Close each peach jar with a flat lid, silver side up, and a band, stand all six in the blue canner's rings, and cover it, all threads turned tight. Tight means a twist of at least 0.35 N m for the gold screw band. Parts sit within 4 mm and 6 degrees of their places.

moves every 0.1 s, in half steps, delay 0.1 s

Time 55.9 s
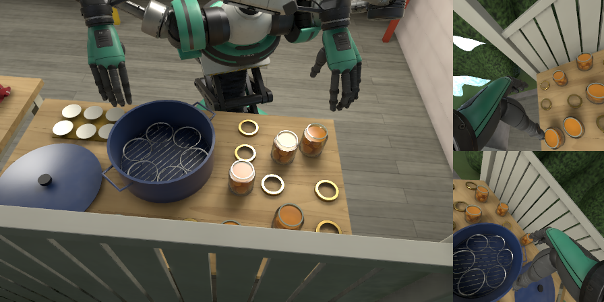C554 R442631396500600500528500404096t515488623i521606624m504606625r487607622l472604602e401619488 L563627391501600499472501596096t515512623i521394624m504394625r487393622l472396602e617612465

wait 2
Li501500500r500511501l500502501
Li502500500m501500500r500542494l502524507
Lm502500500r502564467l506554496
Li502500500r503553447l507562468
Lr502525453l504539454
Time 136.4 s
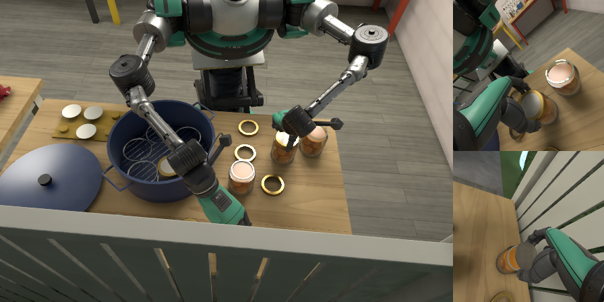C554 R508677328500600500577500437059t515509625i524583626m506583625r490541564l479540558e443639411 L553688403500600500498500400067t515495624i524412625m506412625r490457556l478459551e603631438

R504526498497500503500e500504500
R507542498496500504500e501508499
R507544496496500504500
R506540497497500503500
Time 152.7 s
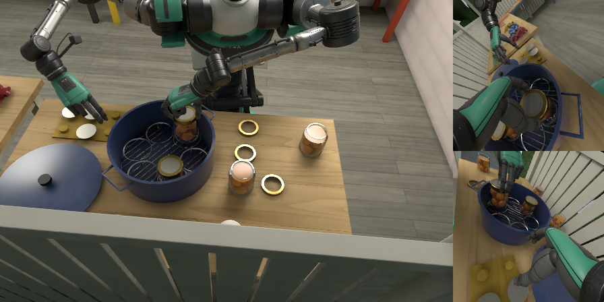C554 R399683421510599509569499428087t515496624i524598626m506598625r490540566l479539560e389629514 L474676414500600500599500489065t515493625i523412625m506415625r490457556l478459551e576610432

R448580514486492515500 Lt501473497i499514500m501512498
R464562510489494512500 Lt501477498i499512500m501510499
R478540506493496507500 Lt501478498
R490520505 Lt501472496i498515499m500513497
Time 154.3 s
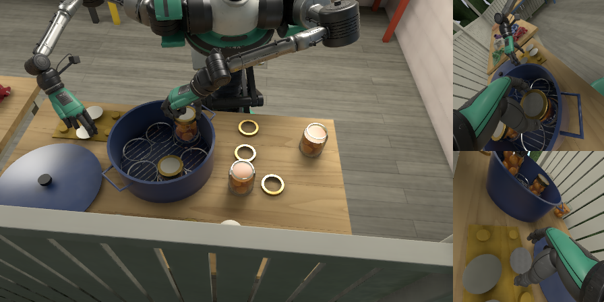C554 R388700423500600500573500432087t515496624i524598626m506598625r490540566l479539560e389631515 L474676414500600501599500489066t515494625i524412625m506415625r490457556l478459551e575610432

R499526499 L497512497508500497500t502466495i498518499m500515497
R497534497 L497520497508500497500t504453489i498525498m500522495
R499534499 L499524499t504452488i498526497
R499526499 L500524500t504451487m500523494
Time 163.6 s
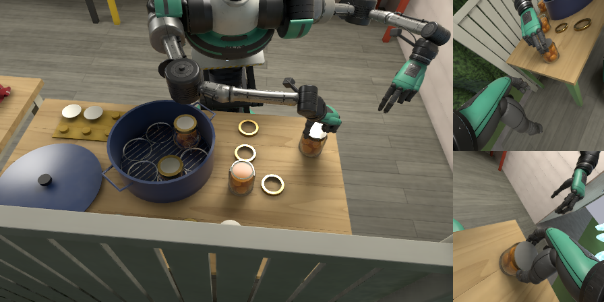C554 R578690412500600500587500549067t515506624i524587625m506587625r490539566l478539559e476643414 L639678436500600500559500581082t515502624i524404626m506405625r490459566l479461560e630654528

Rt500492500i500508500m500508500
Rr500501500
hold
hold
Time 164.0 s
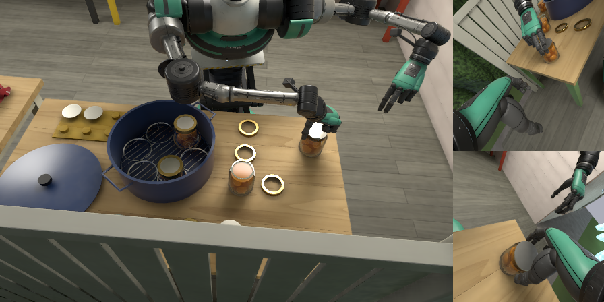C554 R578690412500600500587500549083t515498624i524595625m506595625r490540566l478539560e476643414 L639678436500600500559500581082t515502624i524404626m506405625r490459566l479461560e630654528

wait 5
R500496500
R499486499500502500500
R496476496500504500500
R484466485500516500500
R471460470500530500500
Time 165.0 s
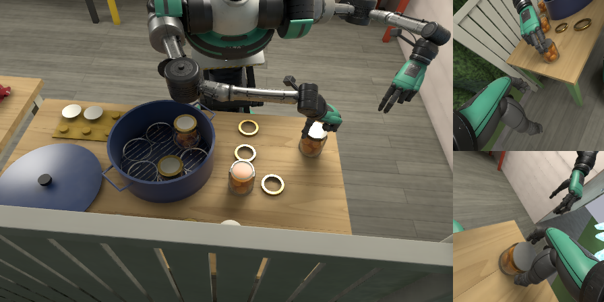C554 R578687411500600500588500547083t515498624i524595625m506595625r490540566l478539560e474640413 L639678436500600500559500581082t515502624i524404626m506405625r490459566l479461560e630654528

R449464447500552500500e427462484
R431476427500568500500e409456486
R419488414500582500500e402454493
R415496409500588500500e408456502
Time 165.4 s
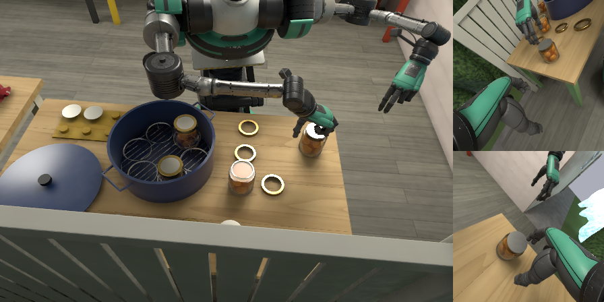C554 R567681399500600500600500509083t515498624i524595625m506595625r490540566l478539560e457632410 L639679436500600500559500581082t515502624i524404626m506405625r490459566l479461560e630654528

R415500409500588500500e422458507
R418506415500584500500
R431518427500572500500
R446534441500558500500
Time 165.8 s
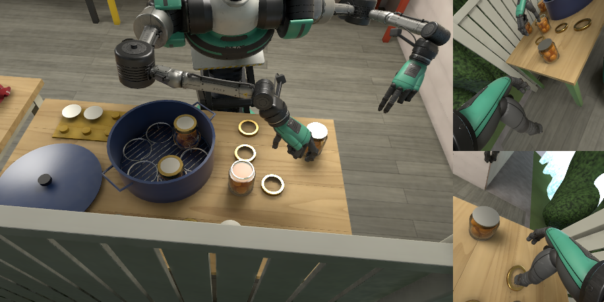C554 R550681381500600500587500451083t515498624i524595625m506595625r490540566l478539560e444626412 L639679436500600500559500581082t515502624i524404626m506405625r490459566l479461560e630654528

R466556463500538500500
R484572482499520501500e503522497
R494574495e510528495
R499566499e508526497
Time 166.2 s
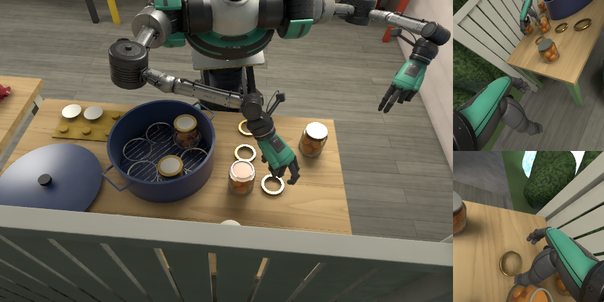C554 R543693374500600500573500432083t515498624i524595625m506595625r490540566l478539560e443630411 L639678436500600500559500581082t515502624i524404626m506405625r490459566l479461560e630654528

R499550501
R499532501500500500500
R501514501
hold
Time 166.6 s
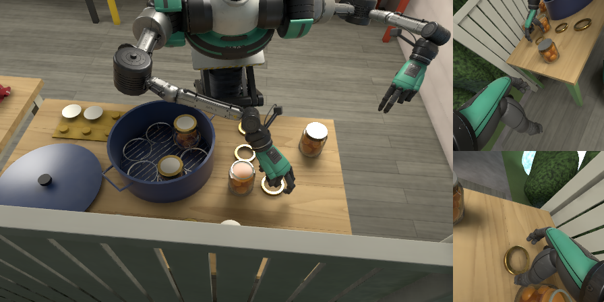C554 R543703375500600500573500432083t515498624i524595625m506595625r490540566l478539560e444634411 L639678436500600500559500581082t515502624i524404626m506405625r490459566l479461560e630654528

hold
hold
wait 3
R500506500
R500516500
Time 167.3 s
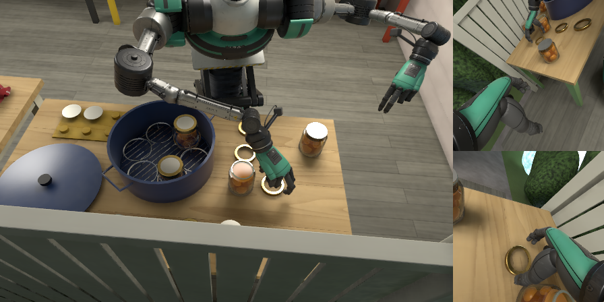C554 R543703375500600500573500432083t515498624i524595625m506595625r490540566l478539560e444634411 L639678436500600500559500581082t515502624i524404626m506405625r490459566l479461560e630654528

R499528501
R499532501
R501530501
R501522501
